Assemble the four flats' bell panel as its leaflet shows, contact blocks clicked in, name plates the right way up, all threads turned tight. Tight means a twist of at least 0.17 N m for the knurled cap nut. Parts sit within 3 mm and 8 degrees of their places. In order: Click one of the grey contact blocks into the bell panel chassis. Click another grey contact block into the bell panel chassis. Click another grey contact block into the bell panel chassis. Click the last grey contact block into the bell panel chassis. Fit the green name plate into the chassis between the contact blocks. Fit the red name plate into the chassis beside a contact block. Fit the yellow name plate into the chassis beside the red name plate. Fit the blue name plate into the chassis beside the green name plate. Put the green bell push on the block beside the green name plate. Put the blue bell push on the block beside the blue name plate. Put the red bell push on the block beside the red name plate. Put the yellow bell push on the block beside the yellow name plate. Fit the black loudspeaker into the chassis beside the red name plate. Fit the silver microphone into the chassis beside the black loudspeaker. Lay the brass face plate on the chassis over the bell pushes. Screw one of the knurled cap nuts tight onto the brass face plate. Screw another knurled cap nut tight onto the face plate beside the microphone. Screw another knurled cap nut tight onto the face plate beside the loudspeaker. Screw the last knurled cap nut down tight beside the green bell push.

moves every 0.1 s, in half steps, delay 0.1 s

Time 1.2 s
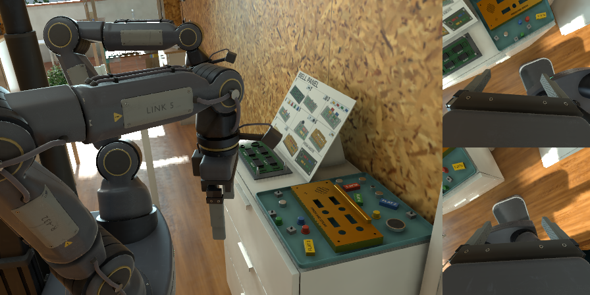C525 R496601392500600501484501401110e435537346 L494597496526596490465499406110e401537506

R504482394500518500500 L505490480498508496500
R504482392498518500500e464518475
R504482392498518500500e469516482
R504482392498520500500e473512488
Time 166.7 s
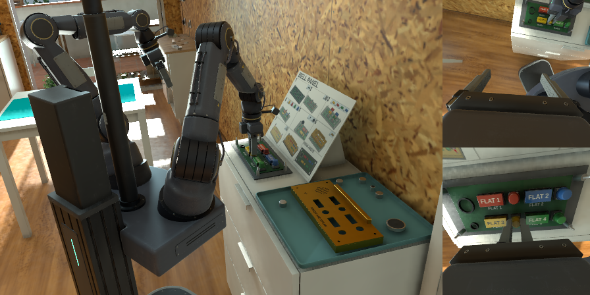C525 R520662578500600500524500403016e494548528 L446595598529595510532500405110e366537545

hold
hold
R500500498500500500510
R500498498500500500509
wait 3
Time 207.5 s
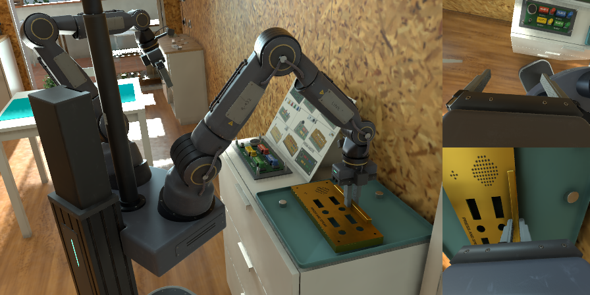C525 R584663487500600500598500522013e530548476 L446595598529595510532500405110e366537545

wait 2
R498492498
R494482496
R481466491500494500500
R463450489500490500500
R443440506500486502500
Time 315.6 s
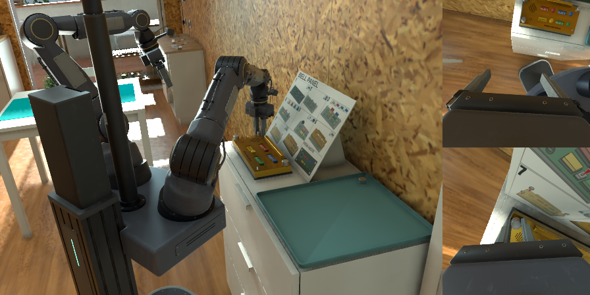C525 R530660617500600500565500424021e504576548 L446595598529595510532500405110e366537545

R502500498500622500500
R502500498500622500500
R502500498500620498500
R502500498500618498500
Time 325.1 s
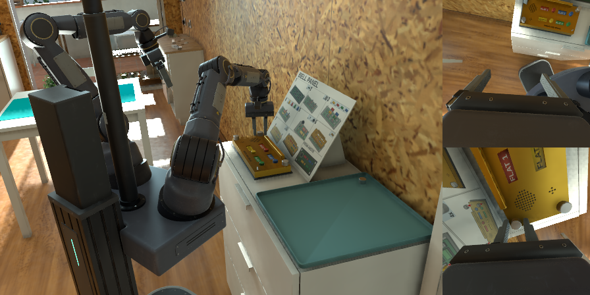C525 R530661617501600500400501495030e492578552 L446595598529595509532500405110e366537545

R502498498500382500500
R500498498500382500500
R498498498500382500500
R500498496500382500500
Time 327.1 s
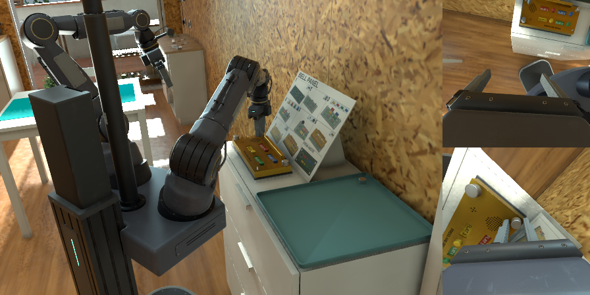C525 R530660617500600500541500591030e513578545 L446595598529595509532500405110e366537545

R500500498500382500500
R500498496500382500500
R498498498500382500500
R500498498500378500500
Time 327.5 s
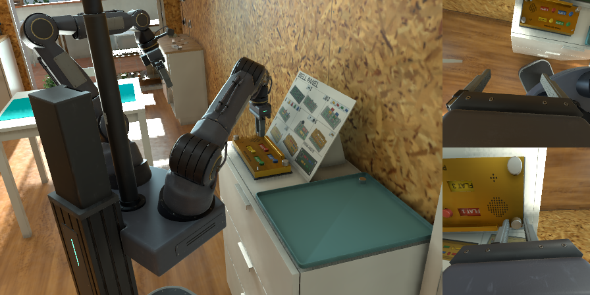C525 R530660617500600500460500592030e516579543 L446595598529595509532500405110e366537545

R500500498500380500500
R500498498500388500470
R498500498500426500500
hold
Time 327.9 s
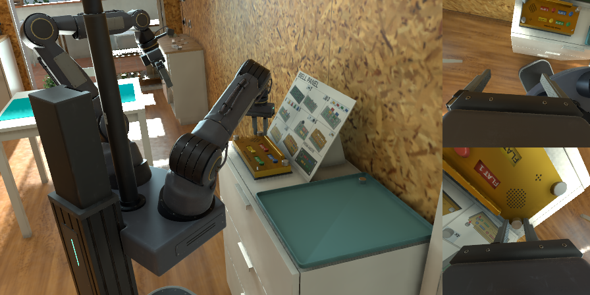C525 R530661617500600500406500535030e520581542 L446595598529595510532500405110e366537545

hold
hold
hold
R500498496500508500500
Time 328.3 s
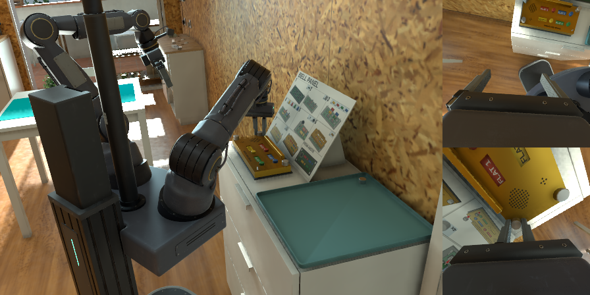C525 R530661617500600500405501530021e520581542 L446595598529595510532500405110e366537545

R500498496500546500500
R500498498502590500500
R500498498502614500500
R500498498500620500500
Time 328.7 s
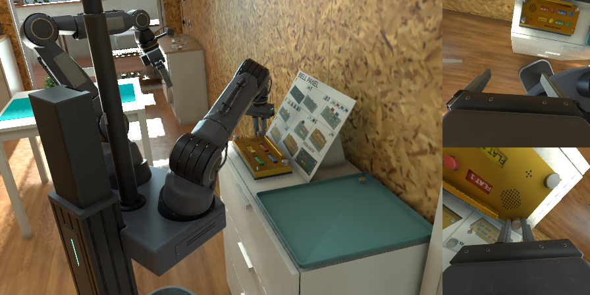C525 R530661617500600500425500566021e519580543 L446595598529595509532500405110e366537545

R500498498500620500500
R500498498500620500500
R500498498500618500500
R500498496500618500500
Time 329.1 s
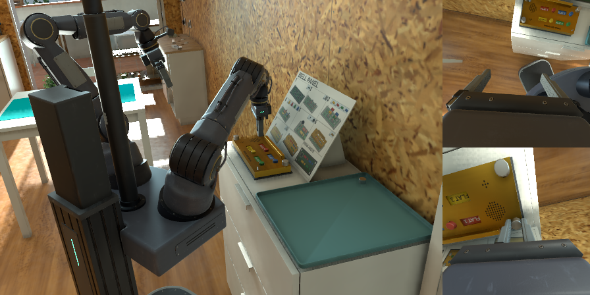C525 R530661617500600500499500600021e516579544 L446595598529595510532500405110e366537545

R500498498500620500500
R500498498500620500500
R500498498500618498500
R500498498500620498500
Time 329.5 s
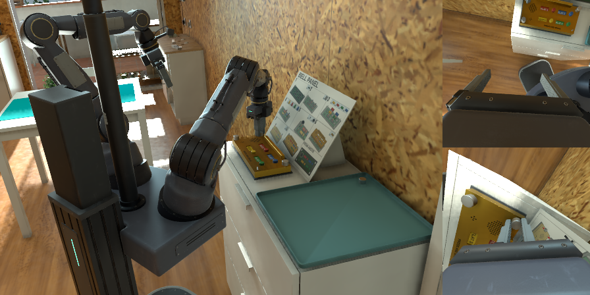C525 R530661617500600500574500567021e512578545 L446595598529595510532500405110e366537545

R500498498500622500500
R500498498500620500500e473498510
R500498498500620500500
R500498498500620498500
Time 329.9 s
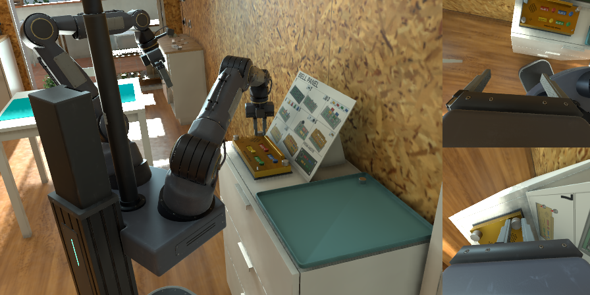C525 R530661617500600500599500488021e508577547 L446595598529595510532500405110e366537545

R500498498500620498500
R500498498500618498500
R500498498500618500500
R500498498500620500500
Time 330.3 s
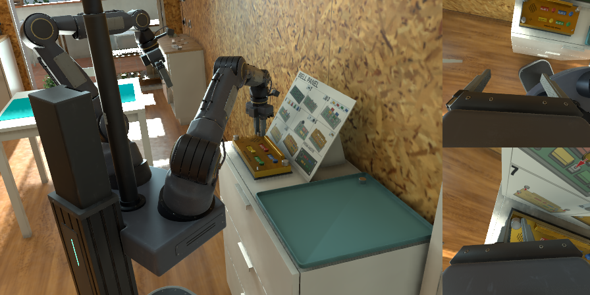C525 R530661617500600500557500418021e503576548 L446595598529595510532500405110e366537545

R500498498500620498500
R500500498500622498500
R500500498500620500500
R500500498502620500500
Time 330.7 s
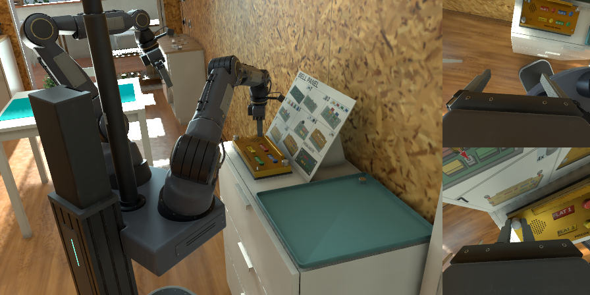C525 R530661617500600500475500403021e499577550 L446595598529595510532500405110e366537545

R500500496502618500500
R500500496500618500500
R500500496500620498500
R500500496500620498500
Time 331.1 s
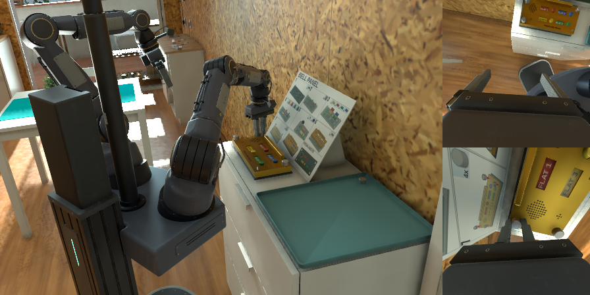C525 R530661617500600500411500453021e496578551 L446595598529595509532500405110e366537545

R500500498500620500500
R500500498500610500510
R500498498500572500509
R500498498500530500500
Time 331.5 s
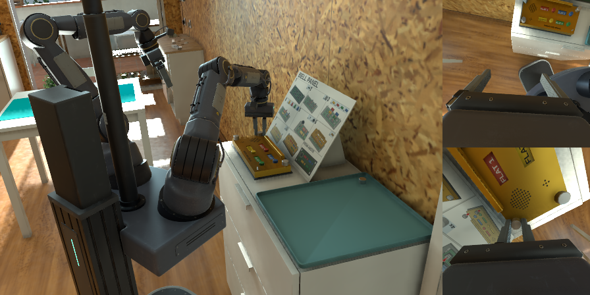C525 R530661617500600500405500531022e492579553 L446595598529595510532500405110e366537545

hold
R500498496
hold
hold
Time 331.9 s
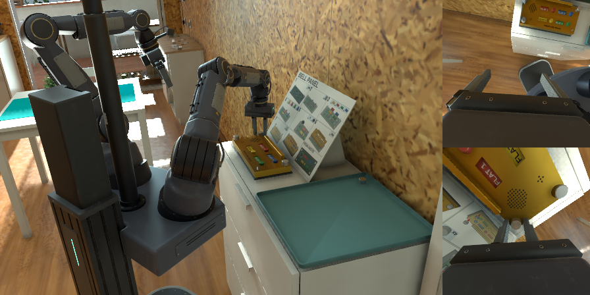C525 R530661617500600500407500537030e492579553 L446595598529595509532500405110e366537545

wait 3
R500498498500462500500
R500498498500422500500
R500498498500404500500e510498497
R500498498500404500500
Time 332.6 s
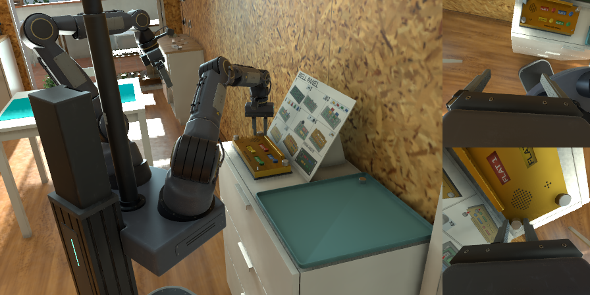C525 R530661617500600500401500511030e493579552 L446595598529595509532500405110e366537545

R500498498500404500500
R500498498500404500500
R500498498500404500500
R500498498500410500470
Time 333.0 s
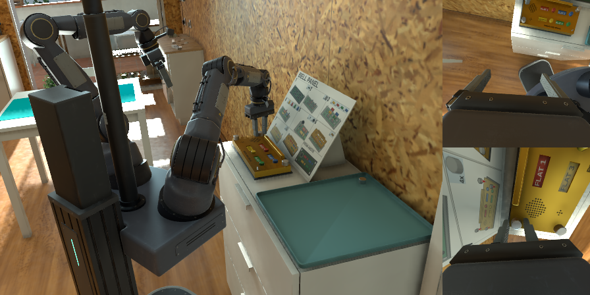C525 R530661617500600500416500445030e495578551 L446595598529595509532500405110e366537545

R500498498500442500500
R500498496500476500500
hold
hold
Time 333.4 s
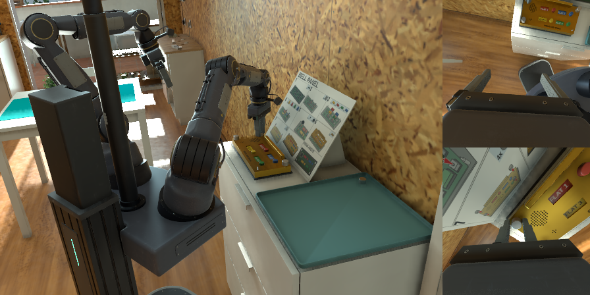C525 R530661617500600500447500415023e497577551 L446595598529595509532500405110e366537545

hold
R500498498502506500500
R500498498502534500500
R500500498500564500500
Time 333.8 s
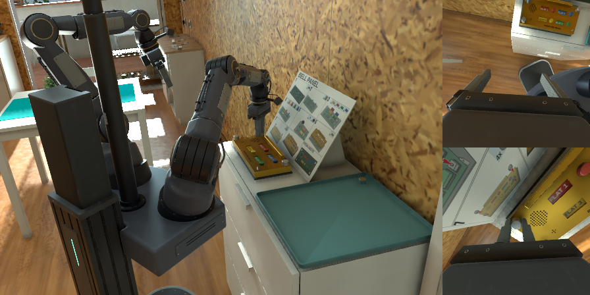C525 R530661617500600500444500417022e497577550 L446595598529595509532500405110e366537545

R500500498500582500500
R500500498500580500500
R500498498502554500500
hold
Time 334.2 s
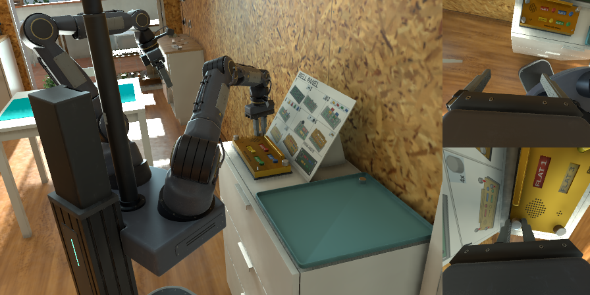C525 R530661617500600500410500456022e495578551 L446595598529595510532500405110e366537545

hold
hold
R500498498500544500500
R500498498500588500500
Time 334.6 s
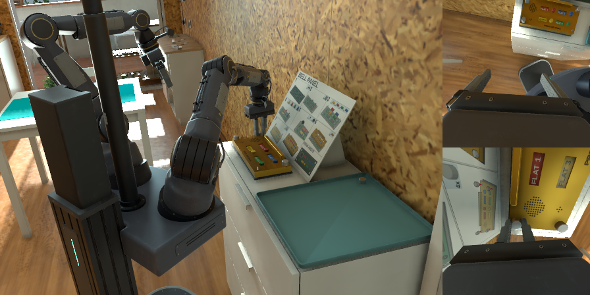C525 R530661617500600500408500461022e495578551 L446595598529595509532500405110e366537545

R500500498500612500500
R500500498500602500500
R500500498500570500500
R500500498500528498500
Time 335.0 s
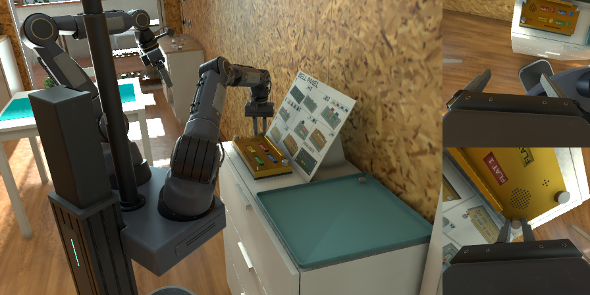C525 R530661617500600500405500531023e492579553 L446595598529595510532500405110e366537545

hold
hold
R500498496500500500510
R500498496500500500509
hold
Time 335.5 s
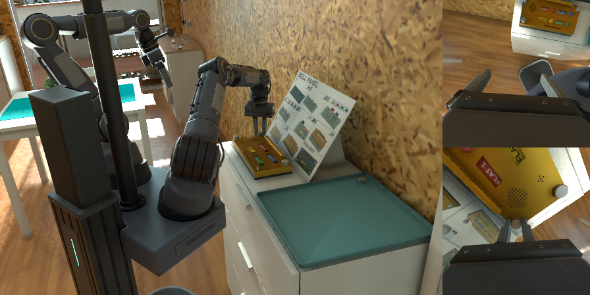C525 R530661618500600500407500536022e492579553 L446595598529595509532500405110e366537545

hold
hold
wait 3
R500484496500496500500
R501470490500488500505
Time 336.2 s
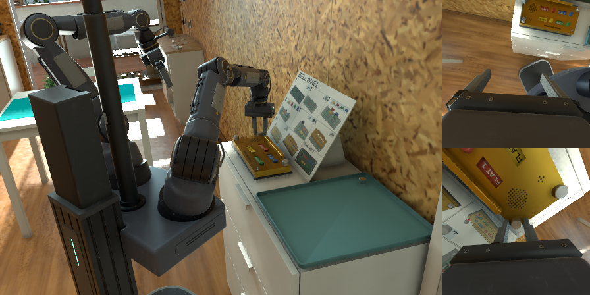C525 R530661617500600500407500536031e492579553 L446595598529595509532500405110e366537545

R506464468500462498500e489462483
R510472445498436496500e488444473
R513482429498422494500
R513490425496420494500
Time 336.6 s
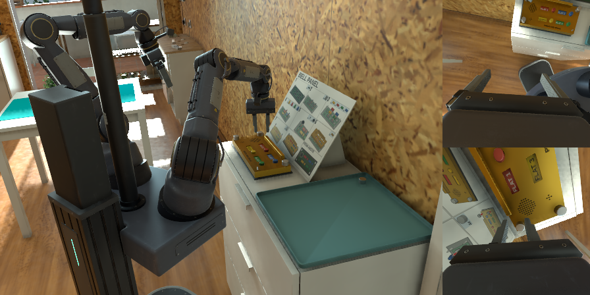C525 R532655610502600500400502505036e490572549 L446595598529595509532500405110e366537545

R515496425496420496500
R515496425496418496500
R517498425498418496500
R518498423496418494500
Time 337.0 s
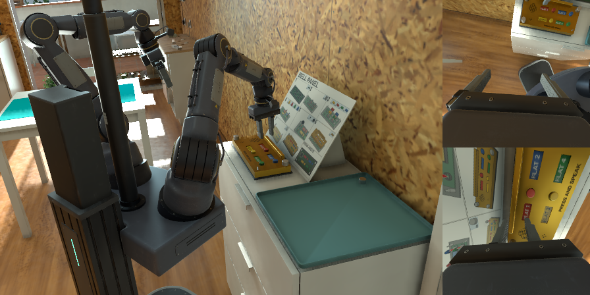C525 R535654595506600500414506450036e491559540 L446595598529595509532500405110e366537545

R517498425496420494500
R515498427496420496500
R517498427496420496500
R519500427498420496500
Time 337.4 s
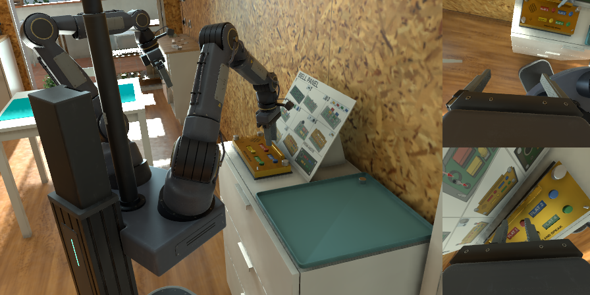C525 R538654580509600503455507411036e497549528 L446595598529595509532500405110e366537545

R519498427498420496500
R519498427496420494500
R519498429496420494500
R521500427496418494500
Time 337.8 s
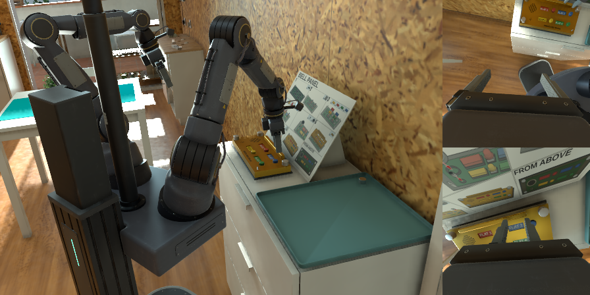C525 R542654566510599507510506401036e504543515 L446595598529595509532500405110e366537545

R525498428498418496500
R525498430498418496500
R527498430496420496500
R527500430496422494500
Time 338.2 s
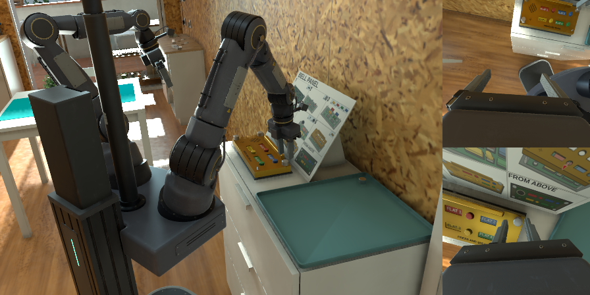C525 R548654552508599511563503423036e512540500 L446595598529595509532500405110e366537545

R533500426498434496500
R542498425498452496500
R554498418498472498500
R566498419
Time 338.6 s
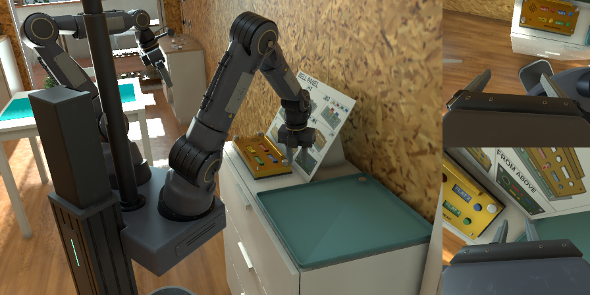C525 R555654537506599513590500455036e518540487 L446595598529595509532500405110e366537545

R586498426
R596500445
R604500473
R609500494
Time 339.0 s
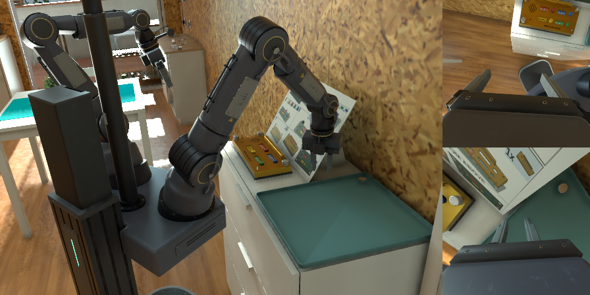C525 R573654523506599513590500457036e523543480 L446595598529595510532500405110e366537545

R610498506
R608500508
R596504507
R578508506
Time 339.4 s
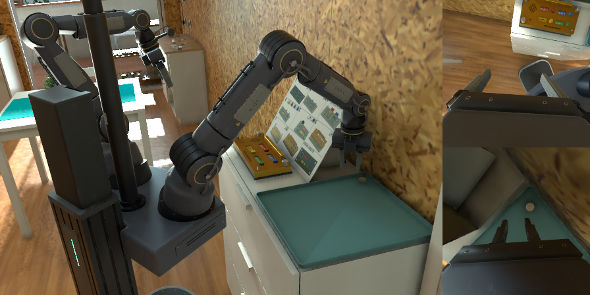C525 R596654524506599513590500457036e534551485 L446595598529595510532500405110e366537545

R548510505
R526512504
R508508501
hold
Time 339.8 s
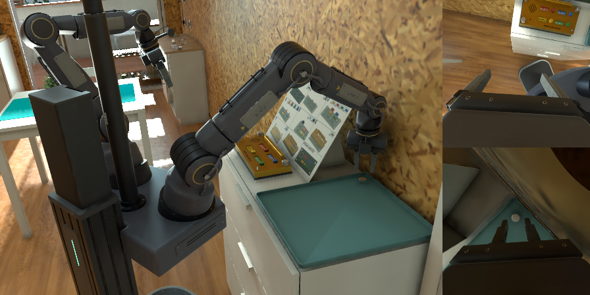C525 R605657525506599513590500457036e541559488 L446595598529595510532500405110e366537545

hold
hold
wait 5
R496510498
R494524496
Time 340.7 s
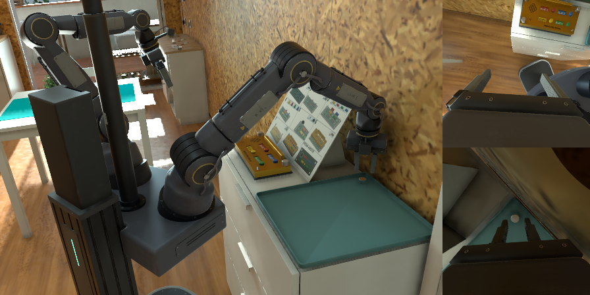C525 R605657525507599513590499457036e541559488 L446595598529595510532500405110e366537545

R492540495
R492544495
R494536498
R496524498
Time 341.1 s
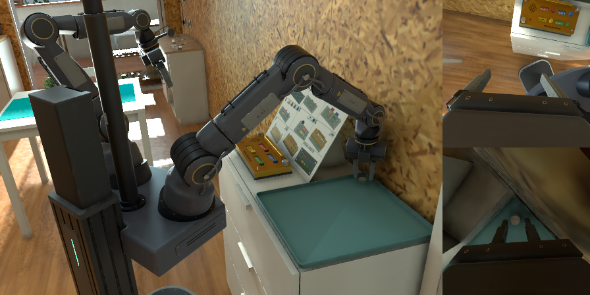C525 R605664525506599513590500457036e543562489 L446595598529595510532500405110e366537545

hold
R498502500
hold
R498498500500500500464
hold
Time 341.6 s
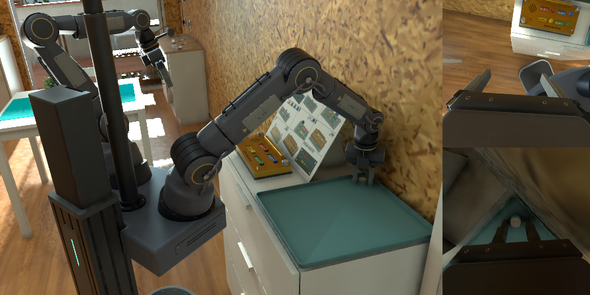C525 R604668525506599513590500457036e544563489 L446595598529595510532500405110e366537545

hold
hold
hold
hold
hold
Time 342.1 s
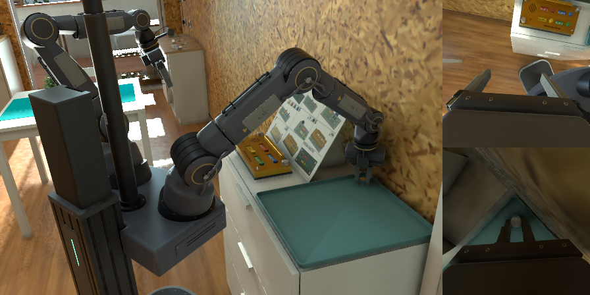C525 R604667525506599513590500457021e544563489 L446595598529595510532500405110e366537545

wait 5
R498484500500494500500
R494464500500484500500
R484438497500460500500
R468422494500436500500
R447426490500422500500
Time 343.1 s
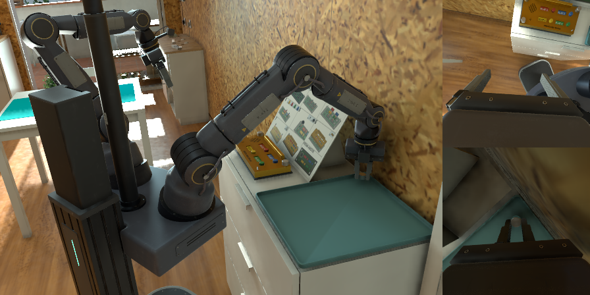C525 R603661525504599513595500469021e542560487 L446595598529595510532500405110e366537545

R427442487500420500500
R411462482500418500500
R405480481500420500500
R401492485500420502500
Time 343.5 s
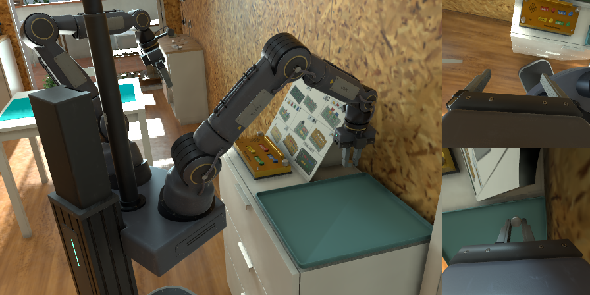C525 R587649521496599513595499531021e532550476 L446595598529595510532500405110e366537545

R400496491500420502500
R402498503500422502500
R401500511500420500500
R406498521500420500500
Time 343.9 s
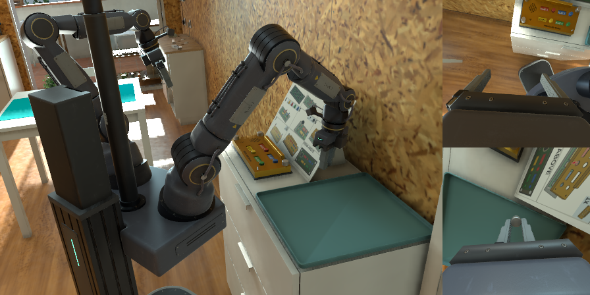C525 R570648520490599510569500573021e527546472 L446595598529595510532500405110e366537545

R408498529500418500500
R411498538500420500500
R415500544500422500500
R418500550500422500500
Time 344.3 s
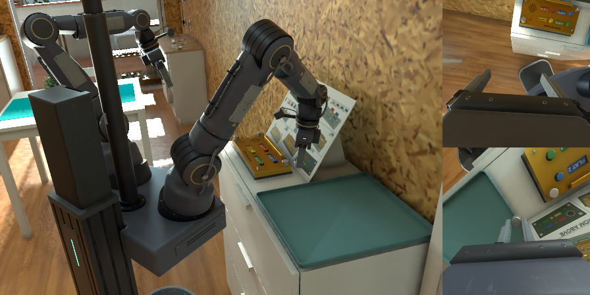C525 R551648526487599503518500598021e524544472 L446595598529595510532500405110e366537545

R422498555500420500500
R424498555500422500500
R424500553500424502500
R430502547500430502500
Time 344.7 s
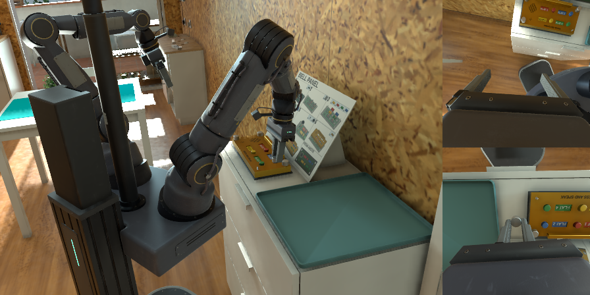C525 R535648537488599495462500592021e526545479 L446595598529595510532500405110e366537545

R443502542500438500500
R460504529500456500500
R475506516502474500500
R488504505
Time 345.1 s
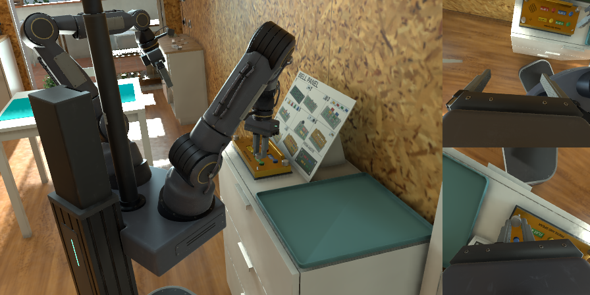C525 R523649546491599489426501568021e528547487 L446595598529595510532500405110e366537545

hold
R500498500500500500500
hold
hold
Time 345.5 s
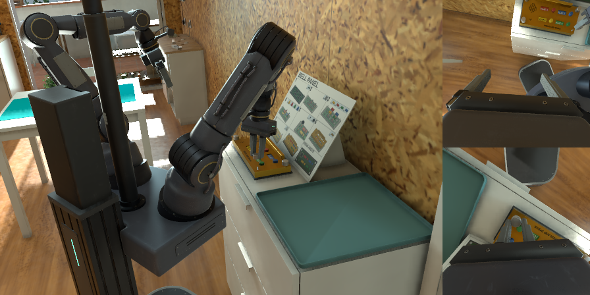C525 R522650547491599490423500564021e529548488 L446595598529595510532500405110e366537545

hold
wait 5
R500510498
R502524498
R502534498
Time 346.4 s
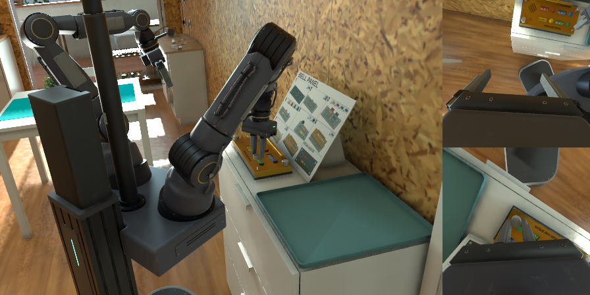C525 R522651547491599490423500564021e529548489 L446595598529595510532500405110e366537545

R502536498
R502526498
R500516498
R500508500
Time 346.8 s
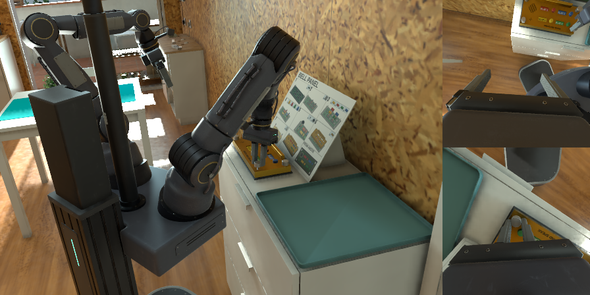C525 R523658547491599490423500564021e532551492 L446595598529595510532500405110e366537545

R498508498
R500510500
R498510498
hold
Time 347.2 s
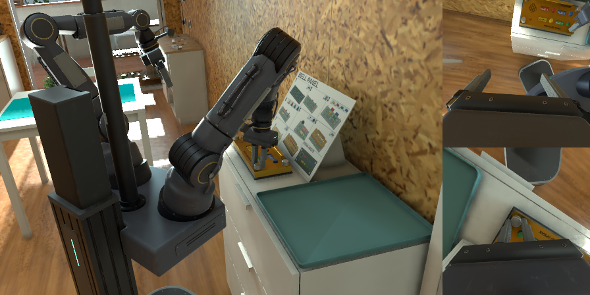C525 R523660547491599489423500564021e532552493 L446595598529595510532500405110e366537545

hold
R500500498500500500510
R498498498500500500509
hold
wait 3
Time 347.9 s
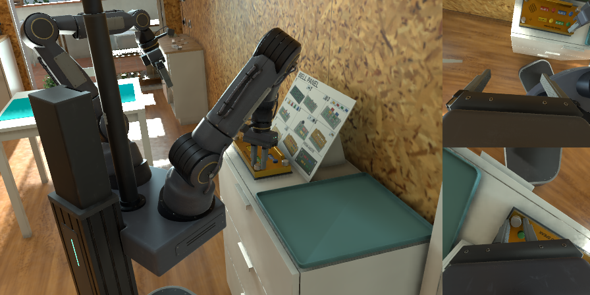C525 R523660547491599489423500564030e532552493 L446595598529595510532500405110e366537545

hold
hold
R498498498504486496500
R498500496508468495500
R496500496513454493500
